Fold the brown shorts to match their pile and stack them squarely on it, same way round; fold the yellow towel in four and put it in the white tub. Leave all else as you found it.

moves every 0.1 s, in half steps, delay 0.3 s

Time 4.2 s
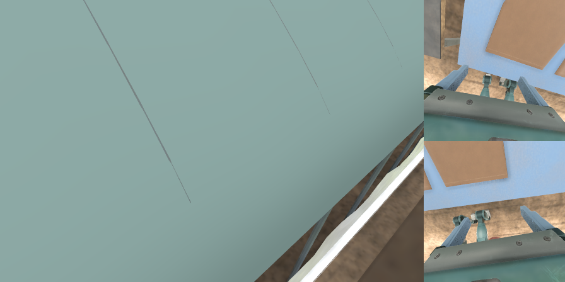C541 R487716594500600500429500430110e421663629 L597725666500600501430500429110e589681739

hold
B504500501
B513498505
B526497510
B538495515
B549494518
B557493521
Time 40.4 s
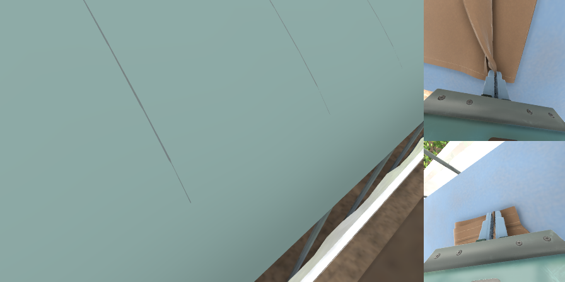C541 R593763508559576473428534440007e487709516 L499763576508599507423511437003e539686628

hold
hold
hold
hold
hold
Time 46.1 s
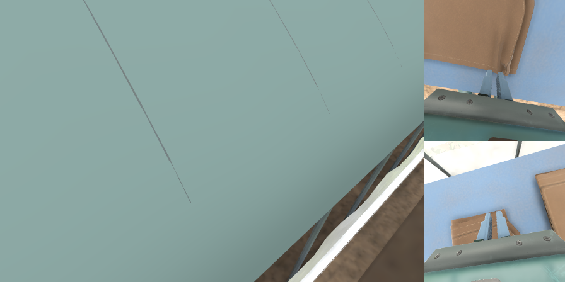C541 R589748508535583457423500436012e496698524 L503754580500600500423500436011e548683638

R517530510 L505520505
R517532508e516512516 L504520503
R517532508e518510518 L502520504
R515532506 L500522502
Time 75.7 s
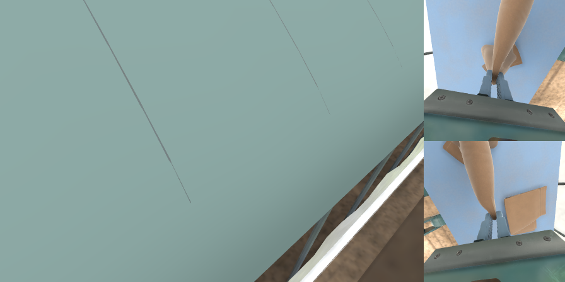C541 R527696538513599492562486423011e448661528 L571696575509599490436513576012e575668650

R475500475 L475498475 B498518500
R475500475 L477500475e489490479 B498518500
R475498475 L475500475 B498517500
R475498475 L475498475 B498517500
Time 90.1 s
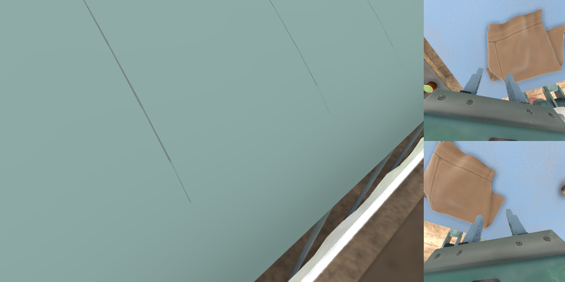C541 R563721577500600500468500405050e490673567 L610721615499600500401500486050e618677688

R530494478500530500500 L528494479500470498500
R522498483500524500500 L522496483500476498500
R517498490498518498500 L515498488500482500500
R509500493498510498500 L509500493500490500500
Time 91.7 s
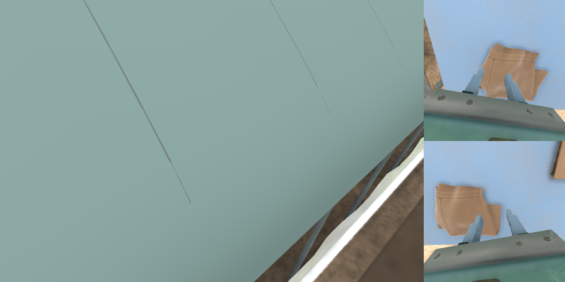C541 R564719564500600500438500421050e489672567 L610726598500600500415500447046e612679672

R440504467500492500500 L442548449498492500500
R440504467500490500500 L443550448500490500500e464520450
R438506469500488502500 L446554450500490500500e459518446
R434508470500488502500 L448558454500490500500
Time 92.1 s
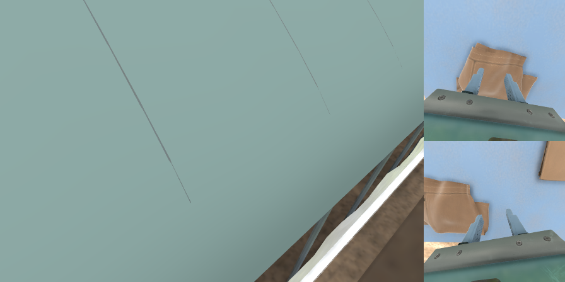C541 R551719556500600500443500418050e476673561 L598736587500600500418500442046e606683661

R432508472500488500500 L451564460500492500500
R431510476500488500500 L453568461
R437514481500488500500 L462570470
R448514486500490502500 L478568481
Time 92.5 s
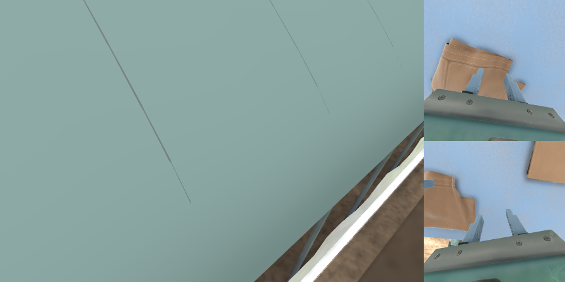C541 R537721550500600500451500413050e463676559 L587748577500600501423500436046e597689651

R465512490500494502500e466500502 L491558491
R479508494e478496503 L498544496
R490504497e492504499 L500530500
Re498506498 L500520500
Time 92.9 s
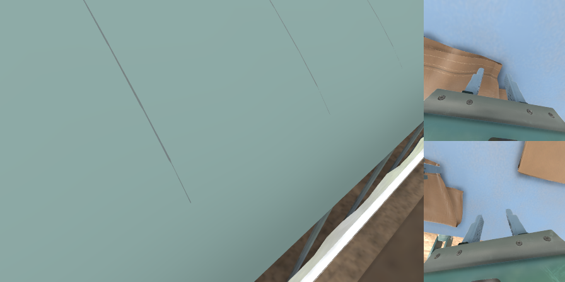C541 R526724546500600500457500410050e452678558 L581763572500600500423500436046e591697645

L500516500
L500512500
L500508500
hold
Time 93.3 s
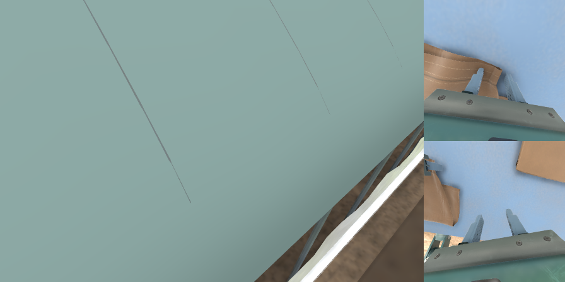C541 R525724546500600500457500410050e451678558 L581768572500600500423500436046e591700645

hold
L502506502500500500497
L504506503
L502504504498500500497
L504504503
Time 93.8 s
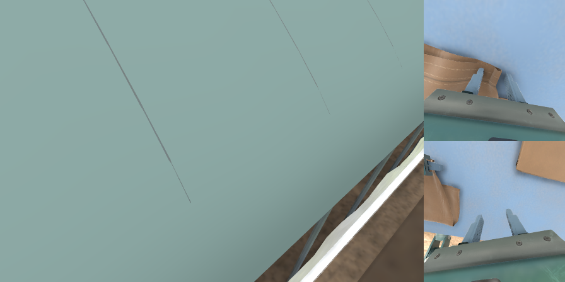C541 R525724546500600500457500410050e451678558 L581768572500600500423501436043e591700645

L504506503500500502497
L504506503
L504506503500500502497
L505506505
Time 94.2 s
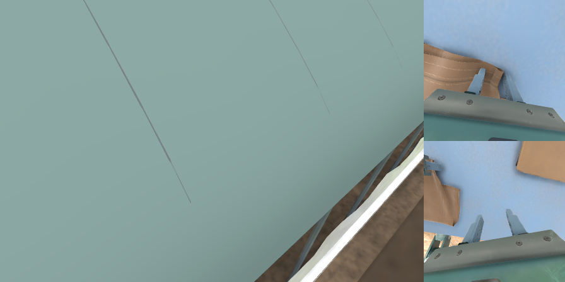C541 R525724546500600500457500410050e451678558 L582768573500600500423500436037e592700646

L504506503500500500497
L504506503
L502506504500500500497
hold
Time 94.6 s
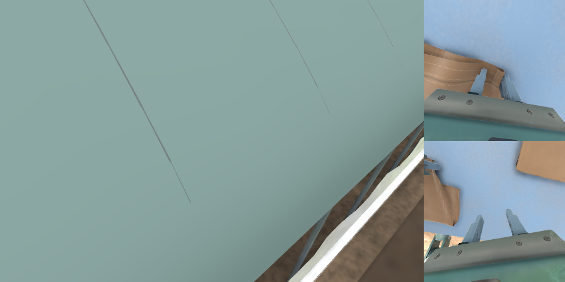C541 R525724546500600500457500410050e451678558 L583768574500600500423500436031e592700647

L502506500500500500497
hold
L500506500500500502497
hold
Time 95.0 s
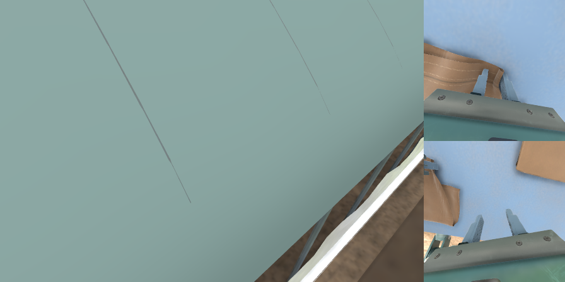C541 R525724546500600500457500410050e451678558 L583768574501600500423500436025e593700647

L498504500500500502497
hold
L498506500500500500497
hold
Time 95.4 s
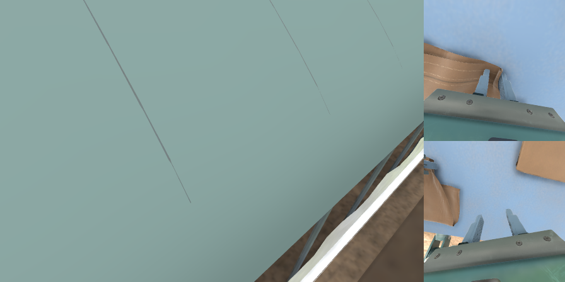C541 R525724546500600500457500410050e451678558 L583768574500600500423500436020e593700647

L498504500498500500497
hold
L500506500500500502497
hold
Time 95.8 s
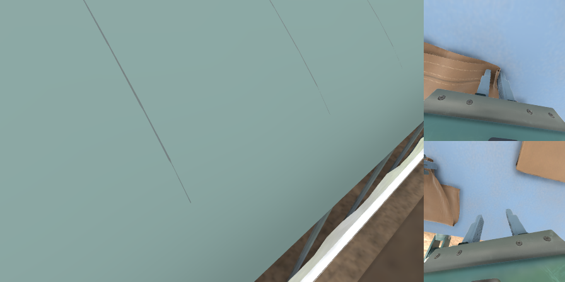C541 R525724546500600500457500410050e451678558 L583768574501600500423500436016e593700647

L500506500500500500497
hold
L500504502500500500497
hold
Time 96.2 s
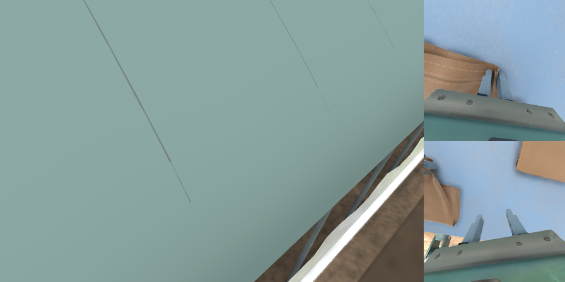C541 R525724546500600500457500410050e451678558 L583768574500600500423500436013e593700647

L500506500500500502497
hold
L500506500500500500497
hold
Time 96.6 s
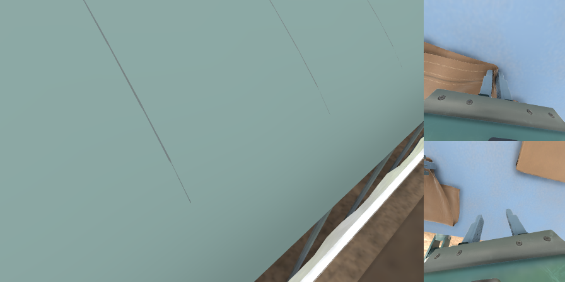C541 R525724546500600500457500410050e451678558 L583768574500600500423500436007e593700647

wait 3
L500506500500500502507
hold
L500506500500500500500
hold
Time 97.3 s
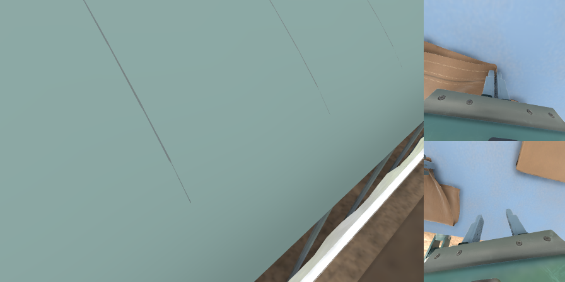C541 R525724546500600500457500410050e451678558 L583768574500600500423500436003e593700647

L500504500500500500490
L502504502
hold
hold
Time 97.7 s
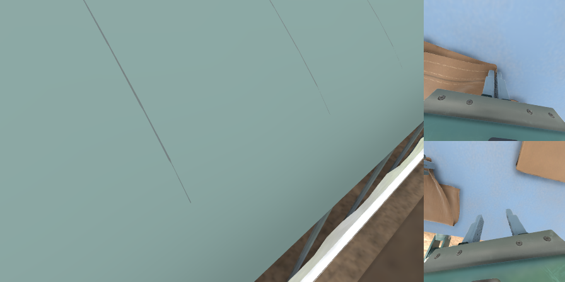C541 R525724546500600500457500410050e451678558 L583768574500600500423500436004e593700647

hold
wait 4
L502488502
L504468503
L507444507e513464507
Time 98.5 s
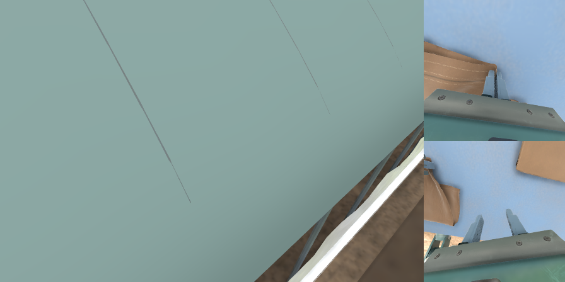C541 R525724546500600500457500410050e451678558 L583768574500600500423500436003e593700647

L511428509e516458514
L516422512e516456512
L518424514e516458518
L520426518
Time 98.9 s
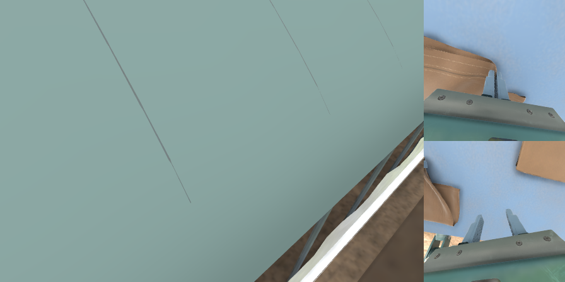C541 R525724546500600500457500410050e451678558 L585758575500600500423500436003e596694649

L527430523
L531434526
L536436528
L538438530
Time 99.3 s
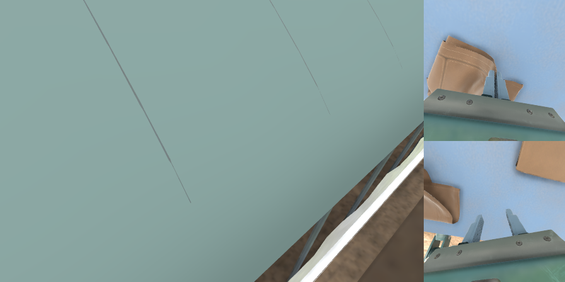C541 R525724546500600500457500410050e451678558 L589742579500600500423500436003e600685653

L540440531
L542442535e518468532
L544444535e516468534
L547450539
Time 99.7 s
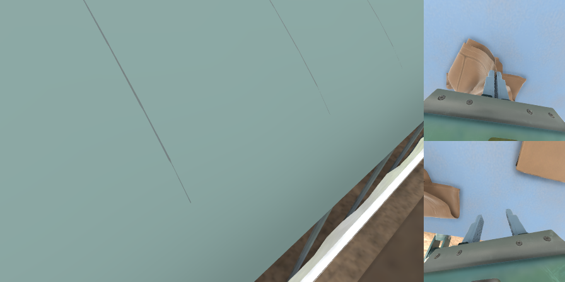C541 R525724546500600500457500410050e451678558 L597728586500600500423500436003e604680660

L551456540
L555464542
L558470545
L560476547
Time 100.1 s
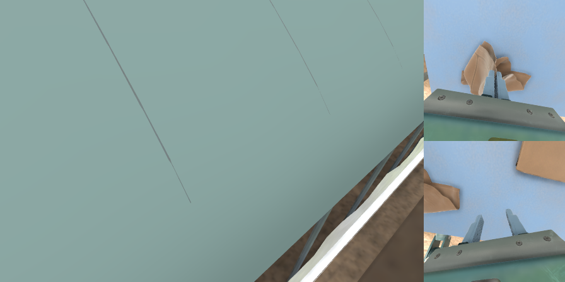C541 R525724546500600500457500410050e451678558 L607717594500600500423500436003e608674668

L560478547e517490540
L560480545e515492539
L560482547e514494537
L562488549e514498533
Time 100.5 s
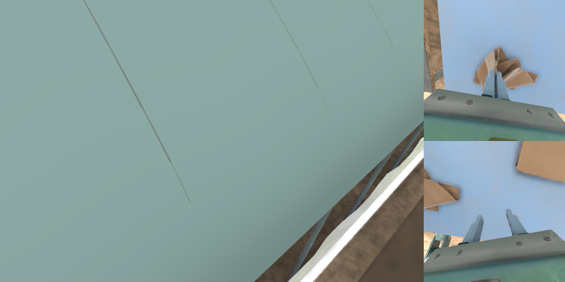C541 R525724546500600500457500410050e451678558 L620712604500600500423500436003e612673676

L562490547e512500533
L555492542e509500527
L549494537
L538498530
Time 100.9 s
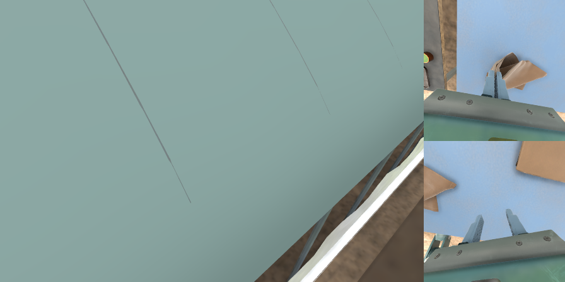C541 R525724546500600500457500410050e451678558 L633709614500600500423500436003e615672684

L524498519
L513498510
hold
L500500500
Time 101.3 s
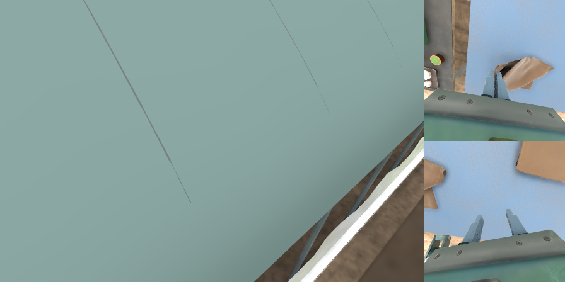C541 R525724546500600500457500410050e451678558 L641708620500600500423500436003e617673688

hold
hold
hold
hold
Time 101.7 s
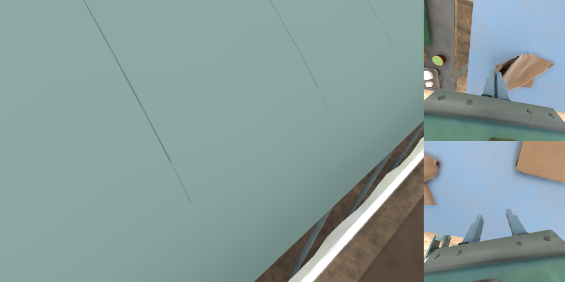C541 R525724546500600500457500410050e451678558 L642708621500600500423500436003e617673688

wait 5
R500496500 L500496500
R500486500e498484500 L500486500e498484498
R500472500e498468500 L500470500e498468500
R500458500e498458500 L500456500e500458498
R500448500e500454500 L500448500e500454498
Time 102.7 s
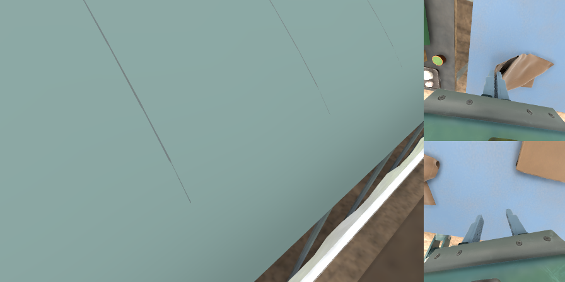C541 R525724546500600500457500410050e451677558 L642708620500600500423500436003e616671688

R500446500e500452500 L500446500e498452498
R500454500e500454500 L500452502e498454498
R500462500e498460500 L500462502e500460500
R500462500e498462500 L500460500e500462500
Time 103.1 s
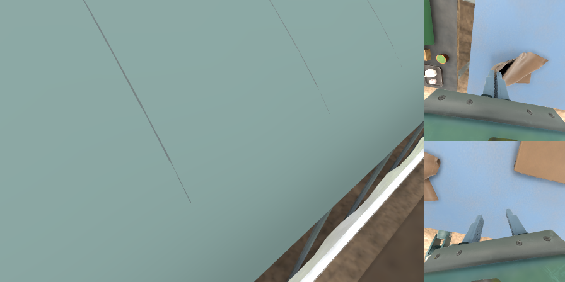C541 R525714546500600500457500410050e451667558 L642698620500600500423500436003e616662688

R500460500e498462500 L500458500e500460498
R498462500e498462500 L500462500e500460498
R498464500e498462500 L500464500e500462500
R500464500e500462500 L500462500e500462500
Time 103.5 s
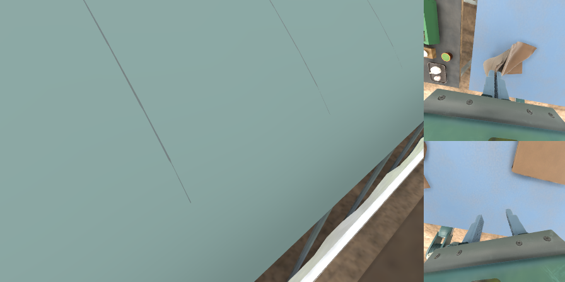C541 R525705546500600500457500410050e451659558 L642689620500600500423500436003e616653688

R500464500e500464500 L500462500e500464500
R500472500e500468498 L500472500e502466502
R500486500e498478498 L500486500e502478504
hold
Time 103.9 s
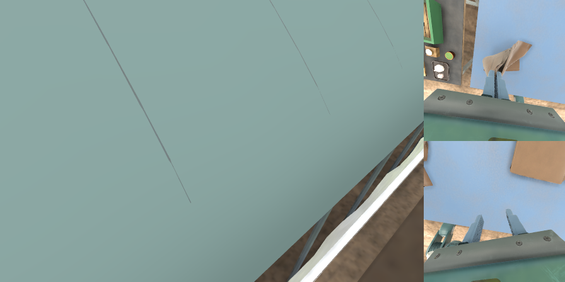C541 R525697546500600500457500410050e451651558 L642681620500600500423500436003e616645688

hold
hold
hold
hold
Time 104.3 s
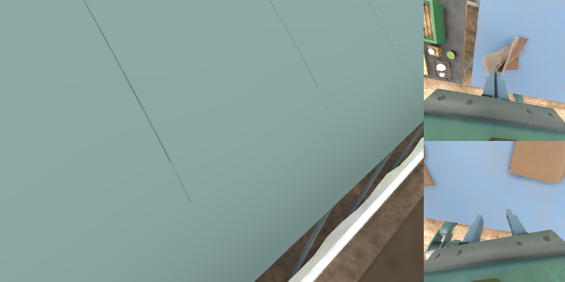C541 R525694546500600500457500410050e451648558 L642679620500600500423500436003e617642688

hold
hold
hold
hold
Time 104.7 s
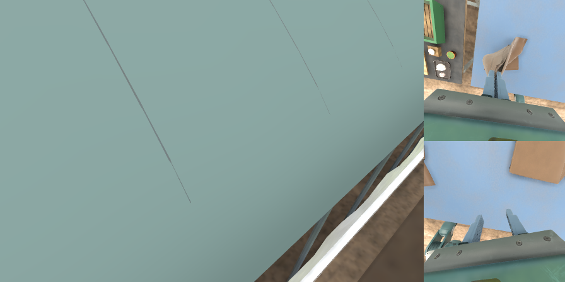C541 R525694546500600500457500410050e451648558 L642678620500600500423500436003e617642688

hold
hold
R496502502502496498500 L496490500496504498500
R491506505503494494500 L492480499489510495500
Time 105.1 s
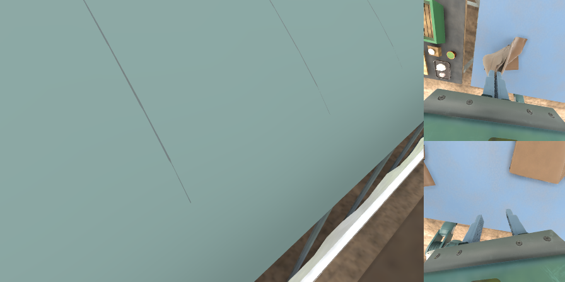C541 R525694546500600500457500410050e451648558 L642678620500600500423500436003e617642688

R487508508505490489500 L486466498483516492500
R483510510507486487500 L482460498479520490500
R483512512507486487500 L481456494477522491500
R484512514509486487500 L481456494477522489500
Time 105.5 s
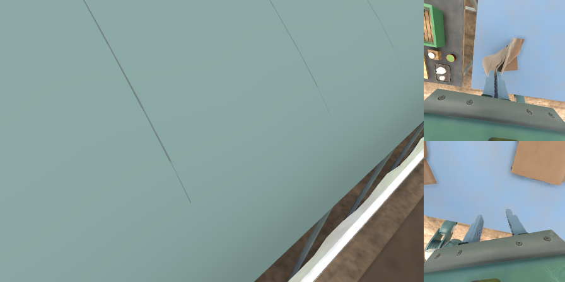C541 R523695547504600502462503408050e447649558 L640675620503600493419498441003e617642692

R486512516509486487500 L479458492477522489500
R486512516507486487500 L479458492475522489500
R488512516507486487500 L477456491475522491500
R486514516509484487500 L477456491477520491500
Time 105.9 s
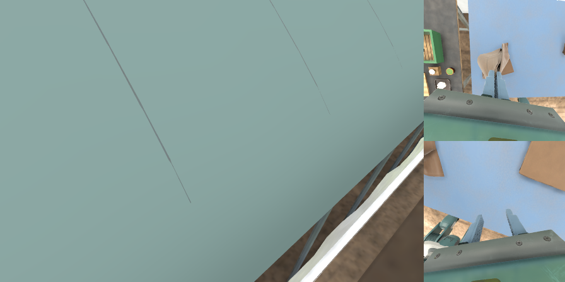C541 R520698550513599509472512405050e439653559 L636666619509596475410496456003e618641701

R486514516509484487500 L477458489477522489500
R488514516507486487500 L477458489477522489500e499498528
R490512517505486487500 L475458491477522491500
R488512518504486485500 L475456489475522493500
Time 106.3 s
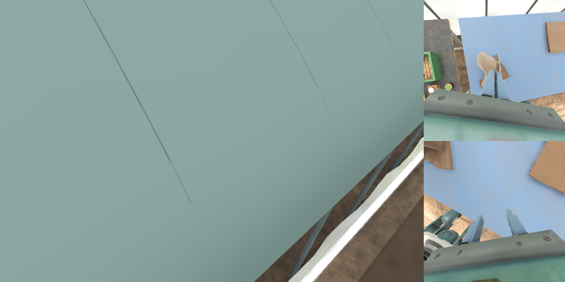C541 R517701553521596516485520403050e432657560 L631657616510589456404497471003e619642707

R490514515500486482500 L472456487475524497500
R492514515495486478500 L470458487476524501500
R494514519493486477500 L468458486476526503500
R494514519493486475500 L468458486478526503500
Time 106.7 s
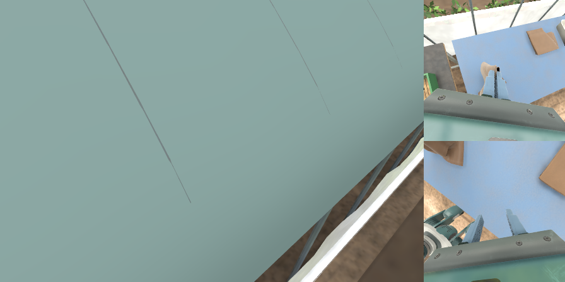C541 R515704557530593521497523403050e425660563 L625648614506580440401499488003e619642711

R496516521493486475500 L468458486478526505500
R496516521493486477500 L466458484476526505500
R499514522493486477500 L464458484476526503500
R501514524493486477500 L464458484478526503500
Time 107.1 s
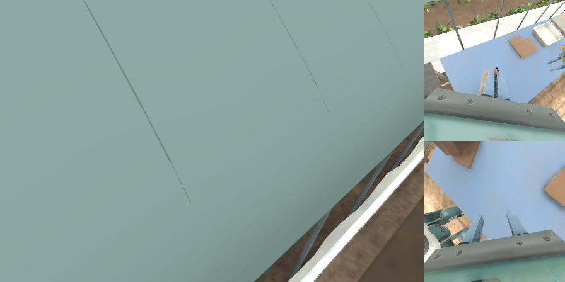C541 R513707561544587520511517402050e416663568 L618639611492569428400496507003e619644712

R501514526493486477500 L464458482478526503500e501502490
R501514526493486477500 L464460482476524505500e501504492
R501514524493488479500 L468464484478522505500
R500512520496490482500 L472468487482520502500
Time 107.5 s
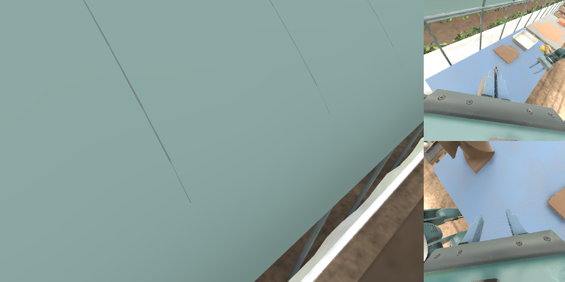C541 R513710566557579521524509403050e409664572 L611630607476556421404497527003e620645710

R500508514496492486500 L478476488486516502500
R499506510497494490500 L483484492490510501500
R501504508 L492490497
L498496500498502500500
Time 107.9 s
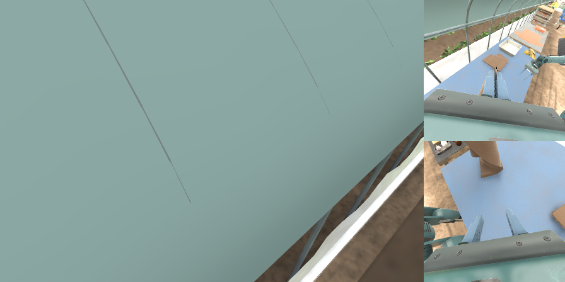C541 R514712570566572523532501405050e405665576 L605624604463544418409499541003e620647707

L500498500
L500500500
hold
hold
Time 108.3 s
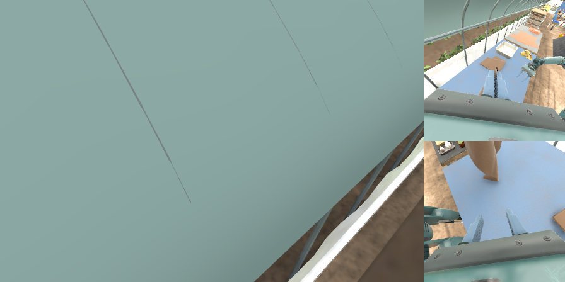C541 R514713571567571523533500406050e405665576 L604623604461542418410500543003e620647706

hold
hold
hold
hold
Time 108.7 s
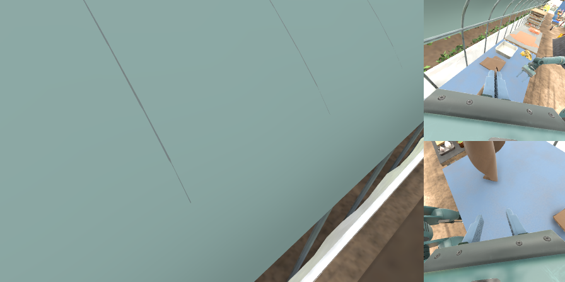C541 R514713571567571524533500406050e405665576 L604623604461543418410500543003e620647706

hold
hold
hold
hold
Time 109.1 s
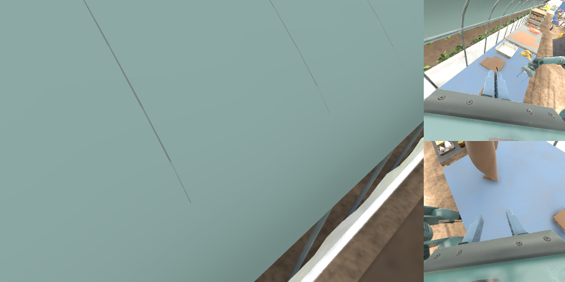C541 R514713571567571523533500406050e405665576 L604623604461543418410500543003e620647706

hold
hold
hold
hold
